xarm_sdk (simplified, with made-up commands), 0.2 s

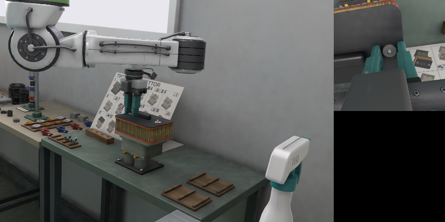R 752 99 990, 0 0 -100, -4 100 0, 27. Base. Camera -104 -782 1306, 75 62 -24, 65 -75 8
arm.set_servo_cartesian([751.6, 99.3, 990.1, 180.0, 0.1, -177.6])
arm.set_gripper_position(242)
base.move(0.0, 0.0, 0.0)

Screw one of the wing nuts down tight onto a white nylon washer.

arm.set_servo_cartesian([751.3, 100.2, 997.5, 180.0, 0.1, -177.6])
arm.set_gripper_position(323)
